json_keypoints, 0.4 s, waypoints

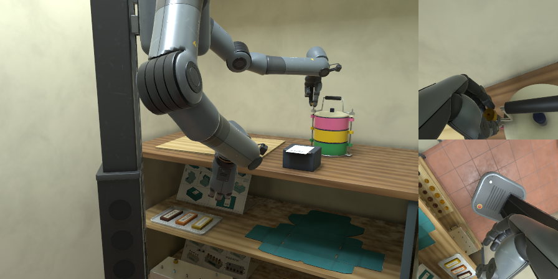R 190 -6 887, 14 92 -36, -29 -31 -91, 35, tips 17 21 124, 26 72 125, 6 73 124, -15 73 121. L 681 481 1059, 0 0 -100, -27 -96 1, 17, tips 16 -28 123, 25 -63 124, 6 -60 125, -14 -43 57. Base. Camera -7 -1023 1244, 14 97 -21, 99 -15 -1
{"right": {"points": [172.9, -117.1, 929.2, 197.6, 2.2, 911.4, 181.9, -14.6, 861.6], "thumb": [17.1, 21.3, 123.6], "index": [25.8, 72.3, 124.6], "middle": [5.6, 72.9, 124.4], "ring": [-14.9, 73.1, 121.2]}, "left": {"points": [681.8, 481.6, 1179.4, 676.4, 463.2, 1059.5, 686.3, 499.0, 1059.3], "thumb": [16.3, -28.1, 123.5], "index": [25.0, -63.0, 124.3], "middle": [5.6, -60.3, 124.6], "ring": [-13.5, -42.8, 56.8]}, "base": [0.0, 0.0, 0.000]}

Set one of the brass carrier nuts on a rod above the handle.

{"right": {"points": [173.0, -116.8, 929.2, 197.7, 2.4, 911.3, 182.0, -14.3, 861.7], "thumb": [17.1, 21.0, 123.6], "index": [25.8, 72.5, 124.6], "middle": [5.6, 72.9, 124.3], "ring": [-15.3, 73.0, 121.2]}, "left": {"points": [681.3, 483.2, 1179.1, 677.9, 471.8, 1059.1, 683.9, 493.4, 1059.0], "thumb": [17.2, -40.0, 120.5], "index": [25.0, -56.5, 122.0], "middle": [5.6, -53.9, 121.8], "ring": [-13.5, -42.9, 56.8]}, "base": [-0.1, 0.0, 0.000]}
